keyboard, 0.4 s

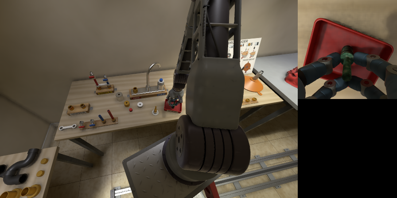R 176 671 462, 0 100 0, -98 0 -19, 15, tips 19 -15 146, 18 16 147, -18 7 143, -18 -5 143. Base. Head -28 54. Camera 721, 0 81 59, 100 0 0

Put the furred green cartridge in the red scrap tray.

> f4 x14 thumb 0 -10 4 index 0 16 7 middle 0 6 3 ring 0 -6 3
